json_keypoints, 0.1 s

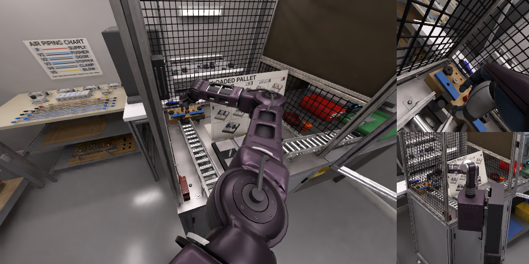R 454 -556 115, 12 -5 -99, 87 -47 13, 17, tips 13 17 105, 13 58 106, 5 36 62, -8 34 56, -18 33 50. Base. Head -60 43. Camera 91 -76 514, 36 -63 -68, -87 -50 0
{"arm": {"points": [439.4, -549.6, 234.2, 437.9, -547.5, 112.8, 470.3, -564.8, 117.8], "thumb": [12.6, 17.4, 104.5], "index": [13.0, 58.1, 105.6], "middle": [5.1, 36.2, 62.3], "ring": [-8.4, 34.1, 55.6], "little": [-17.7, 33.1, 50.0]}, "base": [0.0, 0.0, 0.000], "head": [-1.050, 0.751]}

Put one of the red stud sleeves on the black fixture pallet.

{"arm": {"points": [466.9, -572.2, 231.8, 467.5, -571.9, 110.6, 494.1, -592.0, 115.3], "thumb": [12.6, 20.3, 104.0], "index": [13.0, 57.4, 105.0], "middle": [5.2, 37.2, 62.3], "ring": [-8.4, 33.3, 55.0], "little": [-17.7, 32.1, 50.0]}, "base": [0.0, 0.1, 0.000]}
